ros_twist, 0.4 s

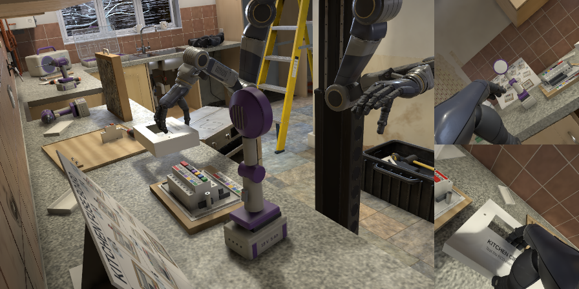R 489 -268 1027, -1 -1 -100, 97 -25 -1, 63, tips 16 8 124, 21 86 125, 4 85 125, -12 88 122, -27 83 109. L 316 310 1090, 62 -17 -77, -74 21 -64, 96, tips 15 12 123, 21 -106 124, 4 -106 125, -13 -107 122, -28 -104 102. Base. Camera 1157 672 1402, -62 -69 -37, -71 70 -10

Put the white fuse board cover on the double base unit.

right_twist: {linear: {x: 0.000, y: -0.001, z: -0.131}, angular: {x: -0.01, y: 0.01, z: 0.00}}
right_gripper: {position: 0.048}
right_thumb: {thumb_x: 0.000, thumb_y: 0.000, thumb_z: 0.000}
right_index: {index_x: 0.000, index_y: 0.000, index_z: 0.000}
right_middle: {middle_x: 0.000, middle_y: 0.000, middle_z: 0.000}
right_ring: {ring_x: 0.000, ring_y: 0.000, ring_z: 0.000}
right_little: {little_x: 0.000, little_y: 0.000, little_z: 0.000}
left_twist: {linear: {x: 0.000, y: 0.000, z: 0.000}, angular: {x: 0.00, y: 0.00, z: 0.00}}
left_gripper: {position: 0.096}
left_thumb: {thumb_x: 0.000, thumb_y: 0.000, thumb_z: 0.000}
left_index: {index_x: 0.000, index_y: 0.000, index_z: 0.000}
left_middle: {middle_x: 0.000, middle_y: 0.000, middle_z: 0.000}
left_ring: {ring_x: 0.000, ring_y: 0.000, ring_z: 0.000}
left_little: {little_x: 0.000, little_y: 0.000, little_z: 0.000}
cmd_vel: {linear: {x: 0.000, y: 0.000}, angular: {z: 0.000}}
